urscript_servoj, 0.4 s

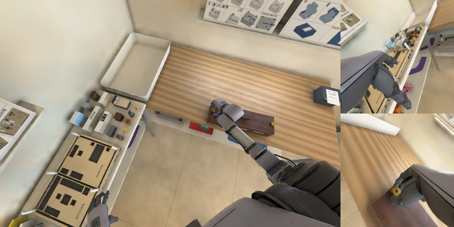R joints -18 27 95 6 -45 36, 375 -467 890, -1 1 -100, 92 -39 -1, 20, tips 14 29 124, 22 64 125, 5 63 125, -12 42 56, -28 40 51. L joints -52 0 139 0 -43 0, 224 271 1000, 12 0 -99, -99 0 -12, 96, tips 15 12 123, 26 -105 124, 5 -106 125, -16 -106 122, -40 -102 103. Torso joints 642. Base. Head -31 68. Camera 209 -30 1731, 33 -20 -92, -52 -85 0
servoj([-0.3146, 0.4784, 1.6549, 0.1051, -0.7785, 0.6309]) # right
rq_move(202) # right
set_thumb([0.014, 0.029, 0.124]) # right
set_index([0.022, 0.064, 0.125]) # right
set_middle([0.005, 0.063, 0.125]) # right
set_ring([-0.012, 0.042, 0.056]) # right
set_little([-0.028, 0.040, 0.051]) # right
servoj([-0.9005, 0.0019, 2.4187, -0.0006, -0.7481, -0.0003]) # left
rq_move(0) # left
set_thumb([0.015, 0.012, 0.123]) # left
set_index([0.026, -0.105, 0.124]) # left
set_middle([0.005, -0.106, 0.125]) # left
set_ring([-0.016, -0.106, 0.122]) # left
set_little([-0.040, -0.102, 0.103]) # left
set_torso([0.642])
set_base([0.000, 0.000, 0.0000])
set_head([-0.5476, 1.1793])

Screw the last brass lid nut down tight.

servoj([-0.1161, 0.2494, 1.5143, -0.4055, -1.2771, 1.4594]) # right
rq_move(242) # right
set_thumb([0.017, 0.048, 0.118]) # right
set_index([0.021, 0.054, 0.122]) # right
set_middle([0.005, 0.055, 0.122]) # right
set_little([-0.027, 0.040, 0.051]) # right
servoj([-0.8991, -0.0004, 2.4183, 0.0015, -0.7489, -0.0033]) # left
set_head([-0.5449, 1.1794])
